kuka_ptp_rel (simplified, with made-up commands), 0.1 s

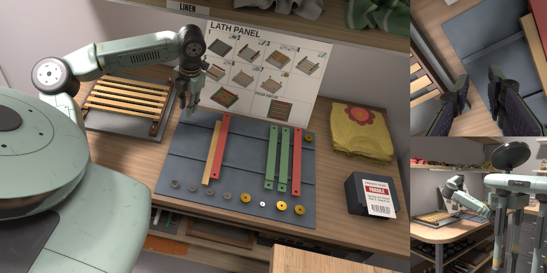R joints -44 115 75 100 62 99 -41, 675 -98 909, 0 1 -100, -36 -93 0, 25. Torso joints 501. Base. Camera -45 -306 1682, 62 12 -77, 28 -96 8

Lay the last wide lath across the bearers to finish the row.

PTP_REL {A1 3.26, A2 -0.02, A3 0.76, A4 -1.68, A5 0.52, A6 -0.07, A7 -6.22}
